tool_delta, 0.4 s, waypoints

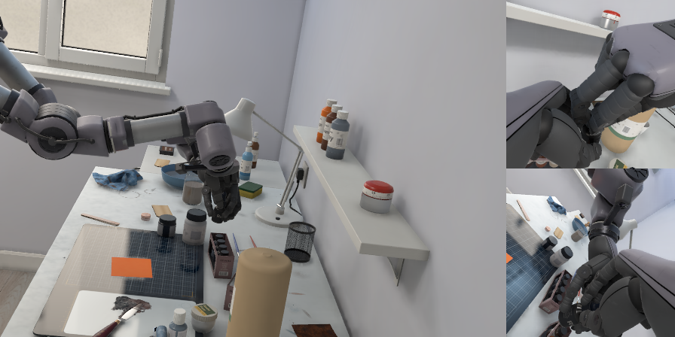R -4 503 1389, 24 95 22, -11 -20 97, 9, tips 13 35 123, 21 55 124, 5 64 126, -12 43 55, -28 40 51. L -4 534 1393, -5 65 -76, -100 -1 6, 18, tips 13 -34 123, 22 -66 126, 5 -68 127, -12 -43 56, -28 -40 51. Base. Camera 767, 4 29 96, 99 -15 0

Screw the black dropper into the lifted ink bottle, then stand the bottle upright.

R511503499498501492499t500499500i500501500m500501501r500500500l500500500 L498513499494500505485t507466484i498524490m500527487r500501501l500500500 B500500500
